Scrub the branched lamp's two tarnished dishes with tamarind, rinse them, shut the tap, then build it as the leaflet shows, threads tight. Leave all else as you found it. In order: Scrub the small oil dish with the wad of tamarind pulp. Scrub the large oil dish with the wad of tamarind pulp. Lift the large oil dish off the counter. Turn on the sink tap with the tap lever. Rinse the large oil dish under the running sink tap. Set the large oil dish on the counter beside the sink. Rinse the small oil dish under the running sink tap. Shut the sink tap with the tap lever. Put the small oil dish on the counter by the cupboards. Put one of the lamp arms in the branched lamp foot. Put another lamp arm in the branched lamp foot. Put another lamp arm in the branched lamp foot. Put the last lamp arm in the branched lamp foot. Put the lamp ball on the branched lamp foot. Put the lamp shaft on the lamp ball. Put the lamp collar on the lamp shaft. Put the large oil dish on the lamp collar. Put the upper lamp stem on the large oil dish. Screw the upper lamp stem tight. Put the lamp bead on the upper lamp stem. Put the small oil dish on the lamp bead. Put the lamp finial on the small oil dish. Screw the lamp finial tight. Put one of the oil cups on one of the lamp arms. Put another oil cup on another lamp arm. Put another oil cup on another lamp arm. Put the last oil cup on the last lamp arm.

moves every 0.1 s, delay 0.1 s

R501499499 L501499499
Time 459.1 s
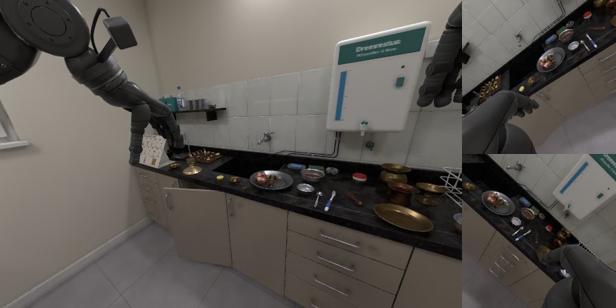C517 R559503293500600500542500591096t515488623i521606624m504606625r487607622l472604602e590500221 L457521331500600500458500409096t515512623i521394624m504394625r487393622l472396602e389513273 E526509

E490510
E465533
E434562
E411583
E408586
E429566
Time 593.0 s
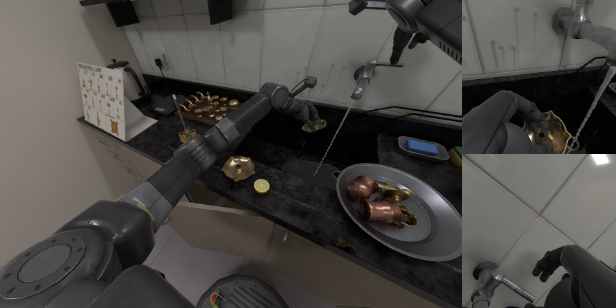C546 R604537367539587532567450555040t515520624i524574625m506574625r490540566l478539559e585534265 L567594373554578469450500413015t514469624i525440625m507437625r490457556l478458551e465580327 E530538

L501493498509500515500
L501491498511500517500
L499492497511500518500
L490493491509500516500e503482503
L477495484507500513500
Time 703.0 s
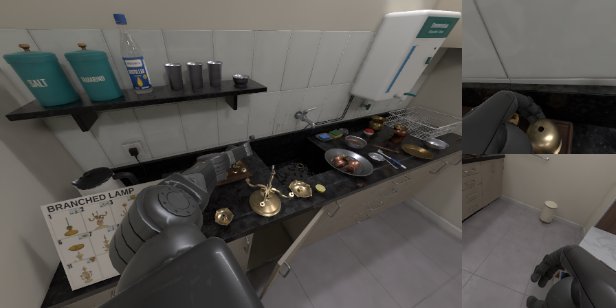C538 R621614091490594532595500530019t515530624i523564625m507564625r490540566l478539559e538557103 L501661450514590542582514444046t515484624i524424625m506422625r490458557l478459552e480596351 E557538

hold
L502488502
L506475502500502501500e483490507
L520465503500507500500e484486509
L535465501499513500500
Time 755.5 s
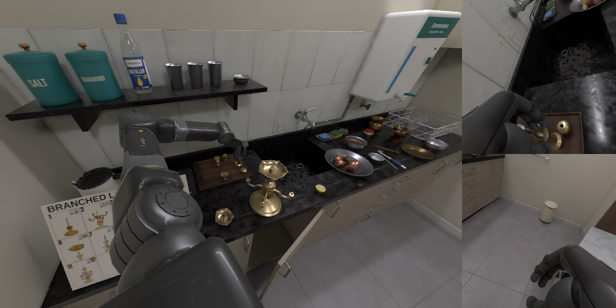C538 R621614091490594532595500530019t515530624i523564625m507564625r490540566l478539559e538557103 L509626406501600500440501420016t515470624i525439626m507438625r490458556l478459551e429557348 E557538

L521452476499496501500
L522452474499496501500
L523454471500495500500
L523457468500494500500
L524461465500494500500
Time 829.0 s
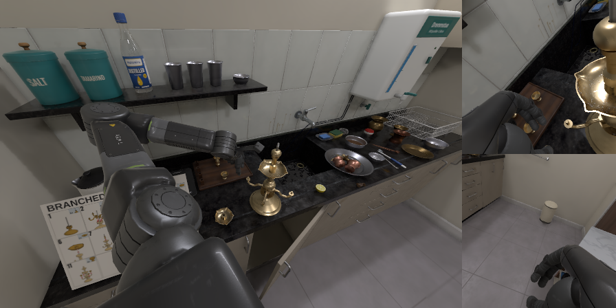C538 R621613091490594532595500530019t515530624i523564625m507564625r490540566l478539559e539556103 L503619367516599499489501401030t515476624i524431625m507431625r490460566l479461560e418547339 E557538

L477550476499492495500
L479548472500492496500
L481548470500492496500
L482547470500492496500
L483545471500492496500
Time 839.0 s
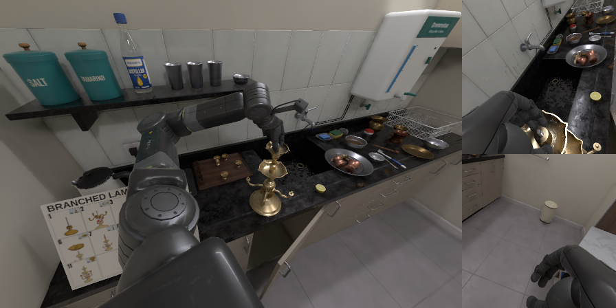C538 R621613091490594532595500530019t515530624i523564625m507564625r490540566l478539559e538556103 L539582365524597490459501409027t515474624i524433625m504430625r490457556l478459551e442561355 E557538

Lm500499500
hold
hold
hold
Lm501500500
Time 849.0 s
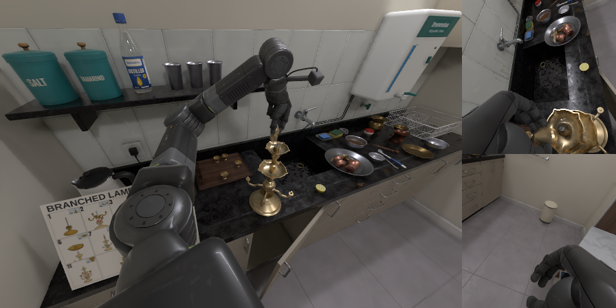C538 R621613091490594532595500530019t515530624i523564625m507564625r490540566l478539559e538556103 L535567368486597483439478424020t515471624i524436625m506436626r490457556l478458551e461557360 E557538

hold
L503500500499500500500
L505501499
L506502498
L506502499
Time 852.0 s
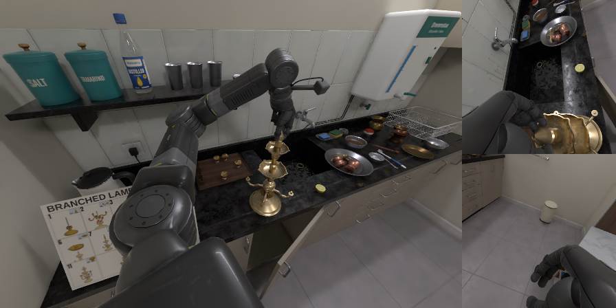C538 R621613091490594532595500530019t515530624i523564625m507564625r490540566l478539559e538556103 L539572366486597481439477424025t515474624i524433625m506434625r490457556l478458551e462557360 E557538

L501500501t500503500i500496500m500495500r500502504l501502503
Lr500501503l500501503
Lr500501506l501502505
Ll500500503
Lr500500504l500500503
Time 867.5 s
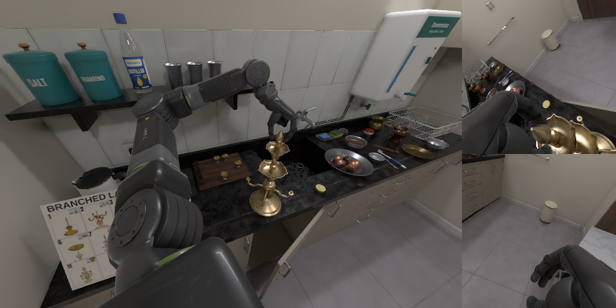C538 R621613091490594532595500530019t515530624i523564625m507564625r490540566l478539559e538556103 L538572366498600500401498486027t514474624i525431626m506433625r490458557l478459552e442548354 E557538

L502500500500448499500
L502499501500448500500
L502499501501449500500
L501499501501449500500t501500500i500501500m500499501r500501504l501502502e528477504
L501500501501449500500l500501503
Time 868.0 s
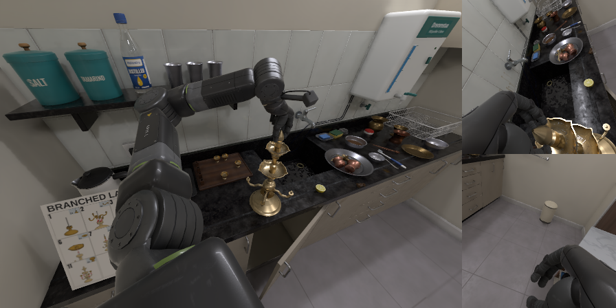C538 R621613091490594532595500530019t515530624i523564625m507564625r490540566l478539559e538556103 L539572365500600500446500416027t514474624i524431626m506433625r490458558l478459552e449543356 E557538

L501499502500455501500t501496500i499506499m500504500r500501508l501502507
L501501501500472501500t501495500i499507500m500506500
L501501501499495501500t501500500i499506500
L500501502499522501500t502497499i500501499m500500499
L499502502499541500500t502489497i499504498m500503498r500500499l500500499
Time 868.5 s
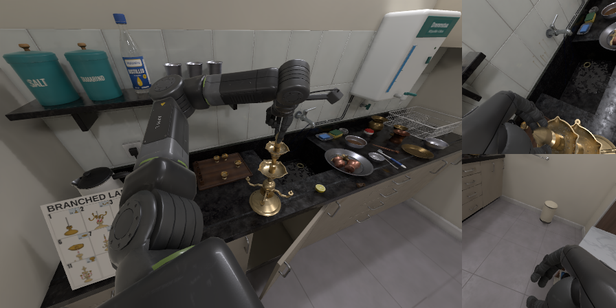C538 R621613091490594532595500530019t515530624i523564625m507564625r490540566l478539559e538556103 L538572366499600500473499404022t514473624i524436626m506437625r490459565l479461559e455538356 E557538

L499501501499550500500t502481495i499508497m500506497r500500497l500500497
L500501501500551500500t501480494i499510497m499508497l501500497
L500501502499552500500i498511497r500500497
L501501502499552499500i498512497m500509497r500500497l501499498e482510495
L500501502499551499500t500483495l500500498
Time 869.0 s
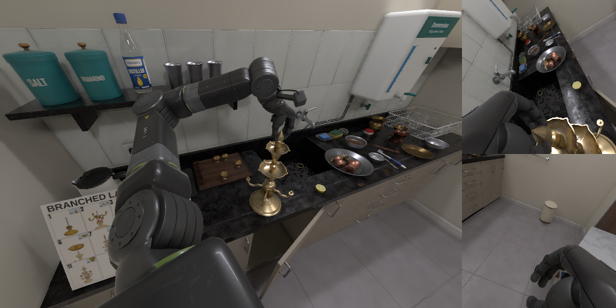C538 R621613091490594532595500530019t515530624i523564625m507564625r490540566l478539559e538556103 L539572366499600500410499456019t515470624i524435625m506437625r490459562l479461556e443547354 E557538

L500501502499551499500r500500497l500500498
L500501502499551500500l500500498
L500501502499552500500r500499497l500499498
L500501502499552500500
L500501502499552500500e533489507
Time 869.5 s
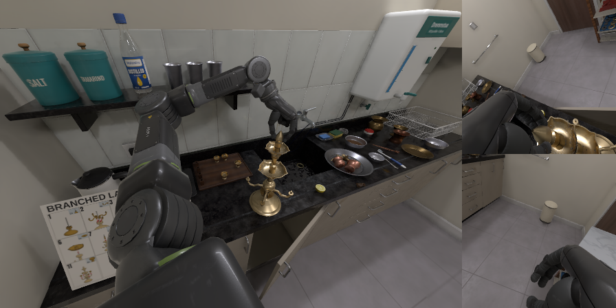C538 R621613091490594532595500530019t515530624i523564625m507564625r490540566l478539559e538556103 L539572366500600500408500539019t515470624i524435626m507436625r491459558l479460552e448547356 E557538

L500501502499551500500t500483494r499499499l500499499
L499501502500551500500
L500501502500552501500
L500501502500545501500r500499499l500499499
L500501502499527501500
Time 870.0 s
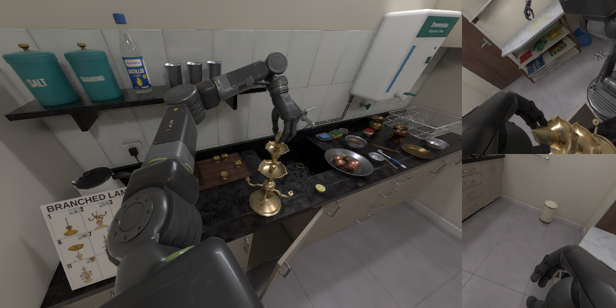C538 R621613091490594532595500530019t515530624i523564625m507564625r490540566l478539559e538556103 L539572366500600500467500595019t514470624i524436626m507436625r490458557l478459551e468543359 E557538

hold
hold
hold
L500500502500500500500
hold
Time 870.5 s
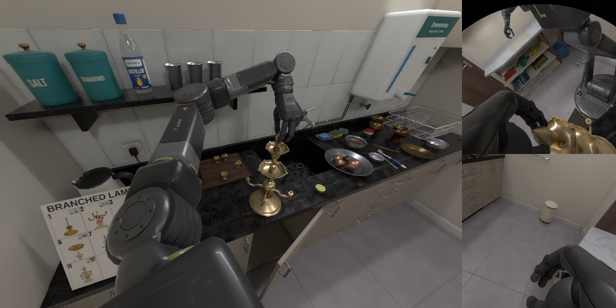C538 R621613091490594532595500530019t515530624i523564625m507564625r490540566l478539559e538556103 L539572366500600499476501597019t513470624i524436626m507436625r490457556l478458551e471542359 E557538

hold
hold
hold
hold
hold
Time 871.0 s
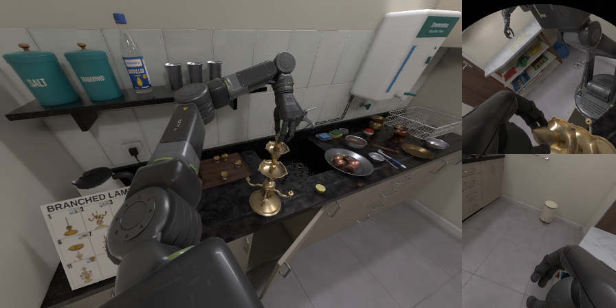C538 R621613091490594532595500530019t515530624i523564625m507564625r490540566l478539559e538556103 L539572366500600499476501597019t513470624i524436626m507436625r490457556l478458551e471542359 E557538

hold
hold
Lt501490498i499506498m500505498
L499501502500501500500t500499500i500501500m500501500
L499501502501493500500t500501500i500499500m500499500
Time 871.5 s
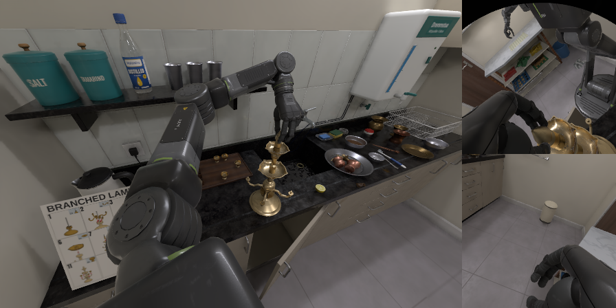C538 R621613091490594532595500530019t515530624i523564625m507564625r490540566l478539559e538556103 L539572366500600499476501597020t513471624i524435626m507436625r490457556l478458551e471542359 E557538

L499501503501475501500t500501500i500498500m500498500
L499501503500458501500t500502500i500498500m500498500
L499501502500450500500i500498500m500498500
L499501501500448499500e453507494
L500500501500448499500
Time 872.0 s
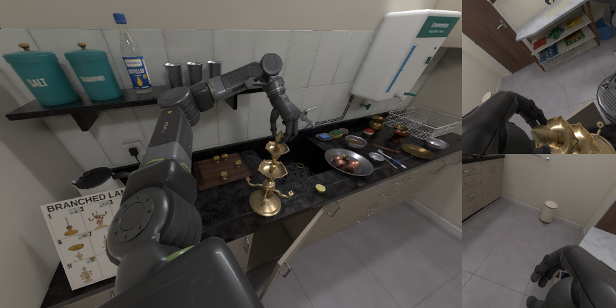C538 R621613091490594532595500530019t515530624i523564625m507564625r490540566l478539559e538556103 L538573366499600500424499565027t513473624i525431626m507431626r490457556l478458551e455545358 E557538

L501500501500448499500i499500499m500501499
L501500501500448500500m500502499
L501500501501449500500
L501499501501449499500i500501500
L501499500501449499500
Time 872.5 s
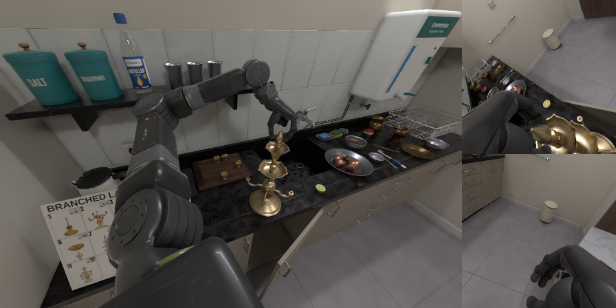C538 R621613091490594532595500530019t515530624i523564625m507564625r490540566l478539559e538556103 L538573366499600500401499484027t513473624i524431625m507432625r490457556l478458551e442549354 E557538

L501500500500449500500e503491500
L502500501500449500500
L502500502500448500500
L501500501500449500500
L501500501500449500500t501500500r500502503l500501501
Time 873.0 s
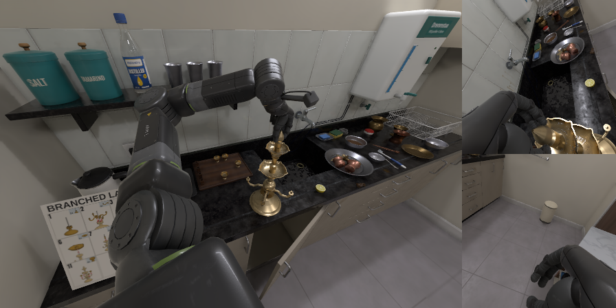C538 R621613091490594532595500530019t515530624i523564625m507564625r490540566l478539559e538556103 L539572366500600499447500415026t513473624i524432625m507433625r490457556l478458551e449543356 E557538

L501500501500457501500t502495500i500505500m500504500r500502510l501503509
L501501502500473501500
L501501502500498501500t502500500i500505500m500504500e504495499
L500502502499524501500t502498500i500501500m499500500r500500502
L499501502499542500500t503491498i499503499m499502499r500500499l500500499
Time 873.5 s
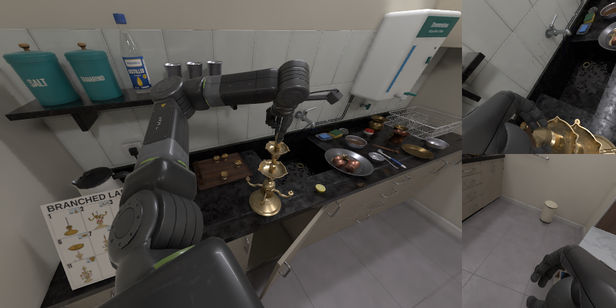C538 R621613091490594532595500530019t515530624i523564625m507564625r490540566l478539559e538556103 L539572366500600500472500404022t514473625i524436626m506436625r490459566l479461560e455539357 E557538

L499502502499550500500t502482495i499506498m500505498r500500497l500500497
L500501502500551500500t501479493i498511497m500508497l501500497
L500501502499551500500t500480494m500508497r500500497l501499497
L501501502499552500500t499481494i498512496m500509497r500500497l501499497
L500501502499552499500
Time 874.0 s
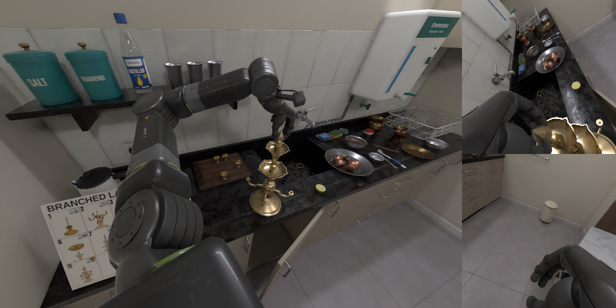C538 R621613091490594532595500530019t515530624i523564625m507564625r490540566l478539559e538556103 L539572366499600500410499457019t515470624i524435626m506436625r490459562l479460555e443548355 E557538

L500501502499552499500r500500497l500500498e500500500
L500501502499551499500
L500501502499552500500i498511497r500499497l500500498
L500501502499551500500
L500501502499552500500
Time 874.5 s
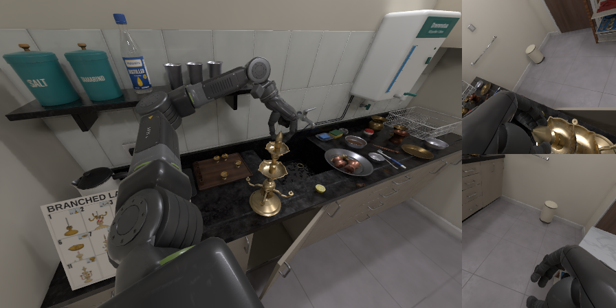C538 R621614091490594532595500530019t515530624i523564625m507564625r490540566l478539559e538556103 L539573366500600500409500541019t514470624i524435625m507436625r490459558l479460552e449547356 E557538

L500501502499551500500r500499498l500499499e540490507
L500501502499552500500
L500501502500552500500
L500501502500544500500t501490497i499506498m500505498
L500501502500526501500t500499500i500501500m500501500r500500501
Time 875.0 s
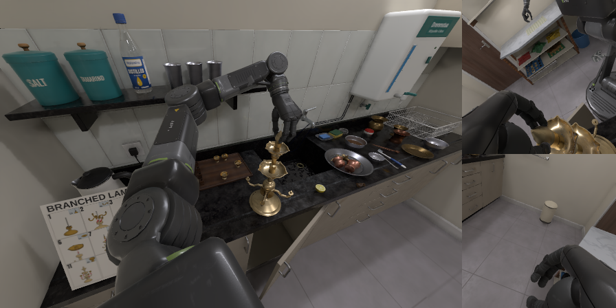C538 R621613091490594532595500530019t515530624i523564625m507564625r490540566l478539559e538556103 L538572366500600500469501595019t513470624i524435626m507436625r490458556l478459551e469543359 E557538

L499501502500501501500t500501500i500499500m500499500e502498500
L499501502500475501500t500501500i500498500m500498500e476500499
L498501502501457500500t500502500i500498500m500498500
L499501502501450500500i500498500m500498500
L500500502500448500500l500501500
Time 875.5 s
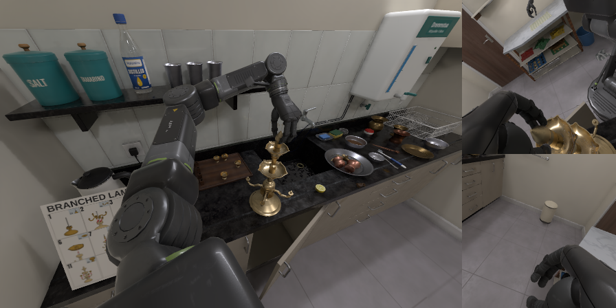C538 R621613091490594532595500530019t515530624i523564625m507564625r490540566l478539559e538556103 L538573366499600500437499577026t513473624i524432626m507431626r490458557l479459551e459544358 E557538

L501500502500448500500
L501499501500447499500
L501499501501447499500m500502499e467506491
L501499501501448499500
L501499501501449499500m500501500
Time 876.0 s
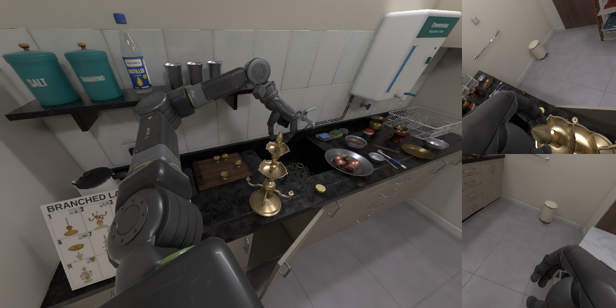C538 R621613091490594532595500530019t515530624i523564625m507564625r490540566l478539559e538556103 L538573366498600500400498501027t513473624i524431626m507432625r490458557l478460551e443548355 E557538

L501500500500449499500i499501499
L501500500500449499500
L502500501500448500500
L502499502500448500500e521480504
L502499502500448500500i500500501
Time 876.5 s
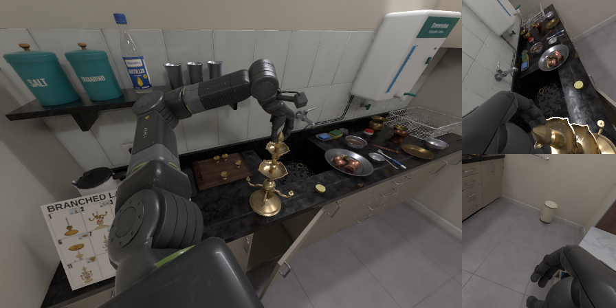C538 R621613091490594532595500530019t515530624i523564625m507564625r490540566l478539559e538556103 L539573366500600499433499425026t513473624i523432625m507432625r490458557l478460551e446545355 E557538

L501499501501449501500r500501501l501500501
L501500501500457501500t502499500i500503500m500505500r500502509l501501508
L501501501500474501500i500506500
L500501502500498501500i500506500m500505500l500500506
L499501502499524501500i500505500m499500500
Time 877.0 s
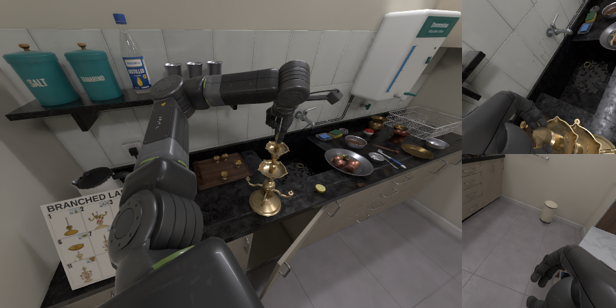C538 R621613091490594532595500530019t515530624i523564625m507564625r490540566l478539559e538556103 L538572366500600500482500402023t515474625i523436626m507436626r491460566l479461559e457538357 E557538

L499501502499542500500t501493499i500502499m499504499r499500500
L499501501499551500500t500485496i499506497m500506497r500500497l500500498
L499501501500552500500t500479493i499510496m500510496r500500497l501500497
L500501502499552500500t500481494r500500497
L500501502499551499500i498512496m499510496r500500497l501499497e483510495
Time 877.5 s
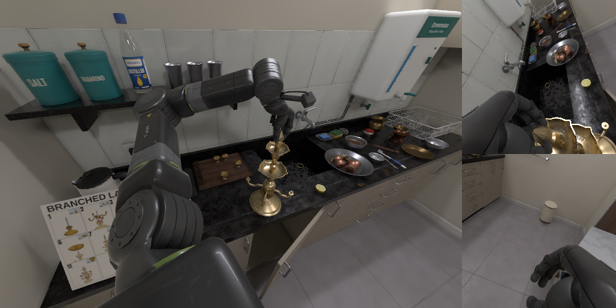C538 R621613091490594532595500530019t515530624i523564625m507564625r490540566l478539559e538556103 L539573365499600500418499442020t516470624i524435625m506437625r490460563l479461557e444547355 E557538

L500501502499552499500r500500497
L500501502499552499500r500500497l500500498
L500501502499552500500t499482495m500510496r500500497l500500498
L500501502499551500500
L500501502499552500500r500499497l500499498
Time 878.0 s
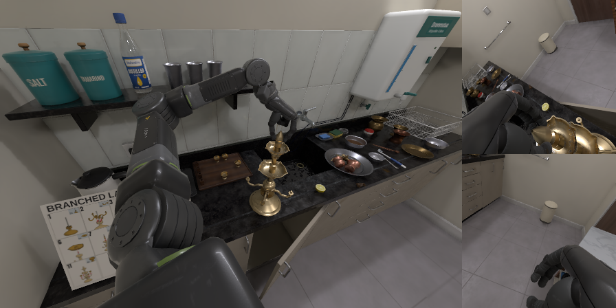C538 R621613091490594532595500530019t515530624i523564625m507564625r490540566l478539559e538556103 L539572366499600500403499524019t515470624i523435625m506437625r490460559l479460553e446547355 E557538

L500501502499552500500e533490507
L500501503499552500500
L500501503499552500500t500482494i499512497r499499499l500499499
L500501503499552500500e547491503
L500501502499543500500
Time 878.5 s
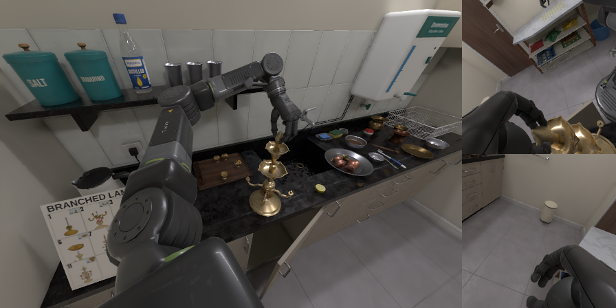C538 R621613091490594532595500530019t515530624i523564625m507564625r490540566l478539559e538556103 L539573366500600500455500590019t514470624i524435626m506436625r490459557l478459552e465543359 E557538

L499501502499525501500r500498499
hold
L499501503
hold
L500500502500500500500
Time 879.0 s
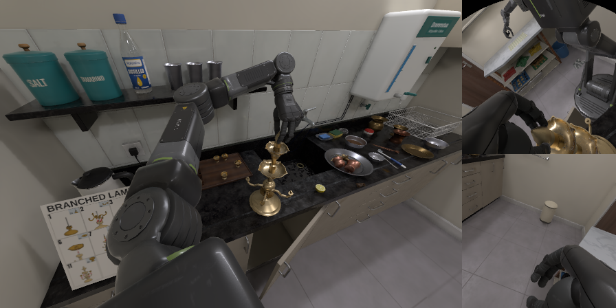C538 R621613091490594532595500530019t515530624i523564625m507564625r490540566l478539559e538556103 L539573366500600499476500597019t513470624i524436626m506436625r490457556l478458551e471542359 E557538

Lt503482494
hold
hold
Lt503484495i498510497m500510496
L500501502500500500500t501493498i499505498m500505498
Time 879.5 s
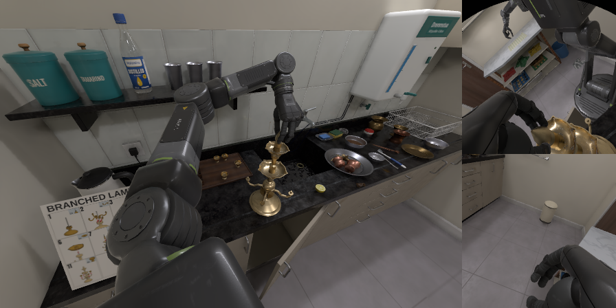C538 R621613091490594532595500530019t515530624i523564625m507564625r490540566l478539559e538556103 L539572366500600499477501597019t513470624i524436626m506436625r490457556l478458551e471542359 E557538

L499501503t499500500i500499500m500499500
L499501503500487500500t500501500
L499501503500468501500t500501500i500498500m500498500
L499501502500454501500t500502500i500498500m500498500
L499500502500448500500t500502500i500498500e451507495
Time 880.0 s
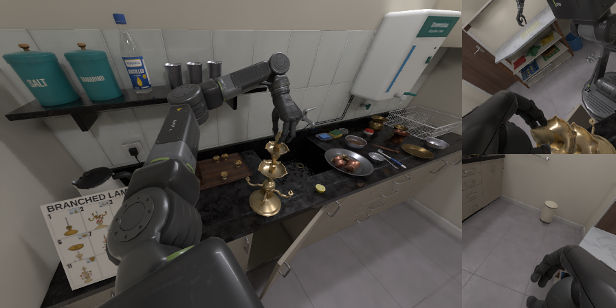C538 R621613091490594532595500530019t515530624i523564625m507564625r490540566l478539559e538556103 L538573366499600500446500584025t513472624i524433626m506432626r490457556l478458551e462544359 E557538

L500500502501448499500
L501499501501448499500
L502500501500448500500m500502499
L502499501500448499500
L501500501500448499500
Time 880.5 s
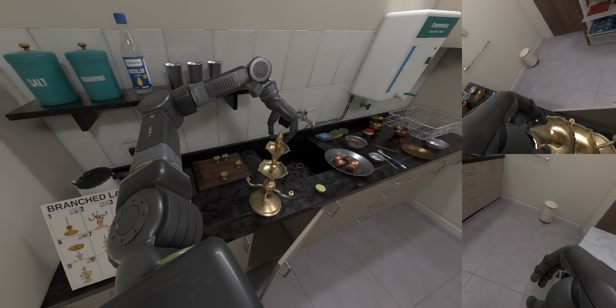C538 R621613091490594532595500530019t515530624i523564625m507564625r490540566l478539559e538556103 L538573366498600500401498514027t513474624i525431626m506432625r490457556l478458551e445548355 E557538

L501499500501448499500
L501499500500448500500e496494498
L501499501500448500500
L501500501500449500500t501500500m500499500r500500501l500500501
L502500501501449500500
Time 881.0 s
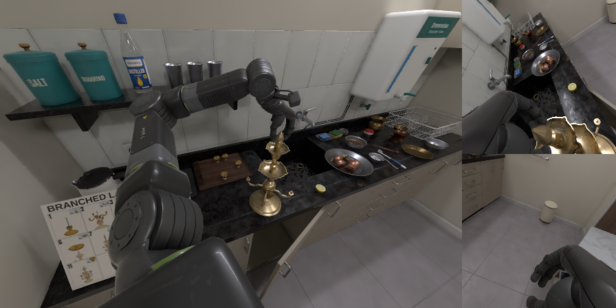C538 R621613091490594532595500530019t515530624i523564625m507564625r490540566l478539559e538556103 L538573366499600499425499434027t513474624i524432626m506433625r490457556l478458552e444545355 E557538

L502500501501449500500r500500503l500501503
L502500502500449501500t502499500i499502500m500501500r500502508l501503508e539475504
L501501501500461501500t501496500i499506500m500505500r500503509l501502507
L501500501500479501500i499506500r500502506
L500501501499506501500t501500500i500506500m500505500
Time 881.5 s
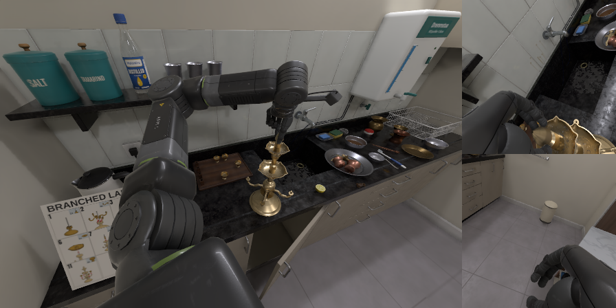C538 R621614091490594532595500530019t515530624i523564625m507564625r490540566l478539559e538556103 L539573366500600500484500401023t514473624i524435626m506435625r490460566l479461559e458537357 E557538

L499501502499531501500t501498500i500503499m500501500
L498501502499546500500t502490498i499506498m500504498r500500499l500500499
L499501501499551500500t501481495i498509497m500506497r500500497l500500497
L500501501499552500500t501479493i498512496m500508496l501500497
L500501502499552500500t500481494i498513496r500500497
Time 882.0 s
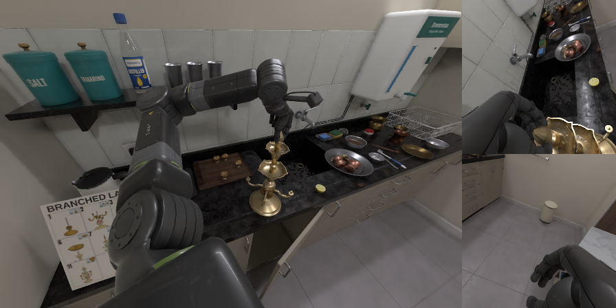C538 R621613091490594532595500530019t515530624i523564625m507564625r490540566l478539559e538556103 L539573365499600500426499433020t516470624i524435626m506437625r490460563l479461557e445546355 E557538

L500501502499552499500t500482494r500500497l501499498
L500501502499551499500l501500498e494504498
L500501502499552499500m500507497r500500497l500500498
L500501502499552500500r500500497l500500498
L500501502499552500500
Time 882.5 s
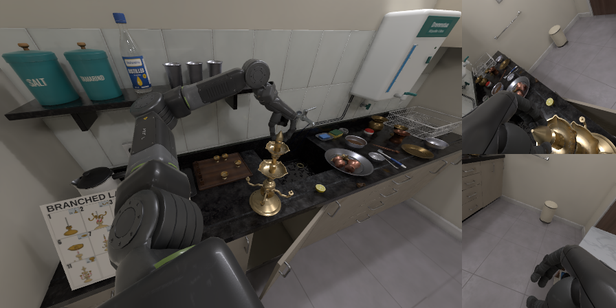C538 R621613091490594532595500530019t515530624i523564625m507564625r490540566l478539559e538556103 L539572366499600500401499512019t515470624i524435626m506436625r490460559l479460554e444547355 E557538

L500501502499552500500r500499498l500499498
L500501502499552499500e534490507
L500501502499552500500
L500501502499552500500r499499499l500499499
L500501502499551500500t501485495i498512496
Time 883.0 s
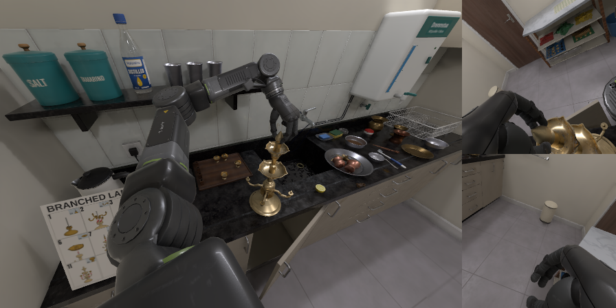C538 R621614091490594532595500530019t515530624i523564625m507564625r490540566l478539559e538556103 L539573366500600500445500583019t514470624i524435626m506436625r490459557l479459552e461543358 E557538

L500501502499539500500t500493498i499505498m500503499r500500499e538494501
L499501502500521501500t501500500i500499500m500499500r501501501l500501501
L499500502500493501500t500501500
L498500502500469500500t500501500i500499500m500498500
L498501502500453500500t500502500i500498500m500498500
